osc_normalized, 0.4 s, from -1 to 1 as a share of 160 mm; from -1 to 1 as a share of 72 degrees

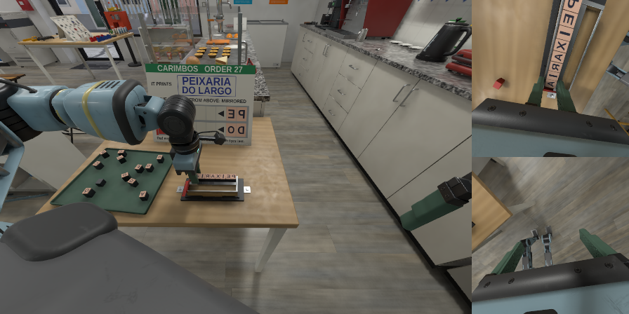R 400 -220 214, 0 0 -100, 0 -100 0, 110. L 435 269 53, 0 0 -100, -92 -39 0, 25. Base. Camera 211 33 440, 64 29 -71, 41 -91 0

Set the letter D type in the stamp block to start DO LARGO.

[0.000, 0.000, 0.000, 0.000, 0.000, 0.000, -1.00, 0.000, 0.001, 0.067, 0.000, 0.000, 0.000, 0.54, 0.000, 0.000, 0.000]
